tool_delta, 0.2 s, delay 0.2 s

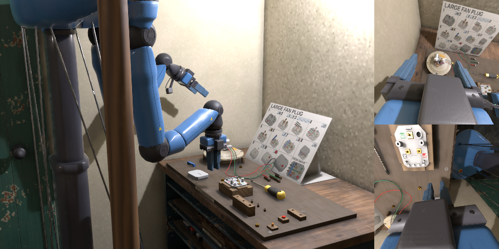R 92 531 1556, 0 100 1, -84 1 -55, 19. L 52 289 1889, 70 64 32, 41 0 -91, 94. Base. Camera 638, 0 23 97, 100 2 0

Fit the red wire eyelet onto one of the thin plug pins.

R464424533499500480500 L500500502500500500500 B500500500
